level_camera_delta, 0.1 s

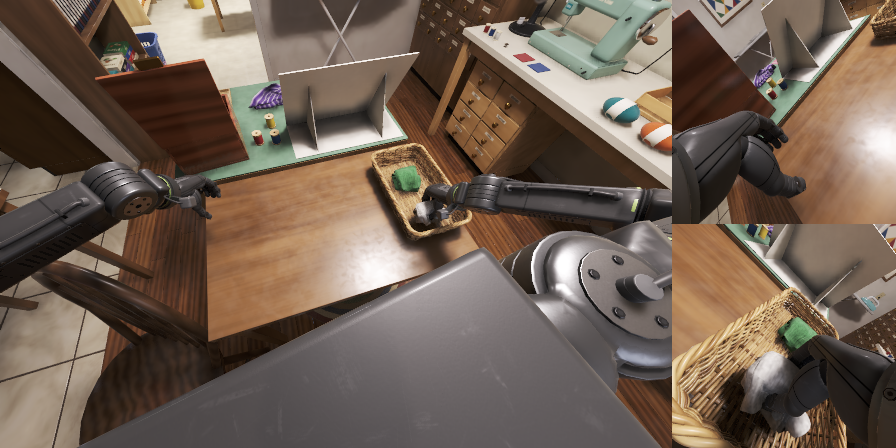R 269 556 379, 0 100 -1, -31 1 95, 19, tips 13 16 105, 18 48 106, 3 47 106, -11 41 103, -23 42 91. L -303 455 324, 10 99 1, -3 1 -100, 50, tips 13 -8 104, 18 -70 105, 3 -70 105, -10 -71 102, -23 -72 92. Base. Head -25 59. Camera 608, 0 86 51, 100 0 0

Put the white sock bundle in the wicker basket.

R496519510501500500485t500507499i500496499m500499500r500499500 L500500500500500500500t500500500i500500500m500500500r500500500l499499500 B500500500 E500500
